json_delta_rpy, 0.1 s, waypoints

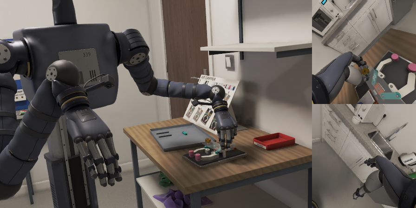R 469 -134 262, 0 0 -100, 100 0 0, 96, tips 15 -12 123, 21 106 124, 4 106 125, -13 107 122, -28 104 102. L 208 529 71, 0 -1 -100, -87 49 0, 17, tips 16 -31 124, 24 -62 125, 7 -64 126, -10 -40 59, -21 -40 53. Base. Camera 1059 -403 524, -79 57 -20, 60 80 -9

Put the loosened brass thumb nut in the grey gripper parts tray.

{"right": {"position": {"x": 0.7, "y": 0.6, "z": 0.0}}, "left": {"position": {"x": 0.6, "y": 2.2, "z": 0.8}, "rotation": {"roll": 0.6, "pitch": 0.0, "yaw": 39.0}, "grip": 0.02, "thumb": {"thumb_x": -0.4, "thumb_y": -15.9, "thumb_z": -5.0}, "index": {"index_x": -2.0, "index_y": 9.9, "index_z": -3.2}, "middle": {"middle_x": -1.0, "middle_y": 11.7, "middle_z": -4.9}, "ring": {"ring_x": 0.0, "ring_y": -1.6, "ring_z": -2.9}, "little": {"little_x": 0.0, "little_y": -1.1, "little_z": -1.5}}, "base": {"forward": 0.1, "left": 0.1, "turn_left": 0.0}}
